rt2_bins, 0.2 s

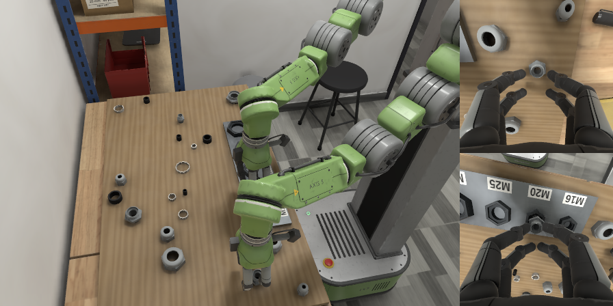R 526 190 77, 0 0 -100, -20 98 0, 16, tips 18 -16 146, 18 16 146, -18 9 144, -18 -9 144. L 580 423 64, 0 -1 -100, 5 100 -1, 34, tips 18 25 147, 18 -25 147, -18 -25 146, -18 25 147. Base. Camera 707 789 832, -14 -68 -72, -98 19 1

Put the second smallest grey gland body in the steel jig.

0 128 128 126 128 128 128 252 128 128 128 128 128 128 128 128 128 128 128 128 128 128 128 128 128 128 187 128 128 128 128 128 128 128 128 128 128 128 128 128 128 128
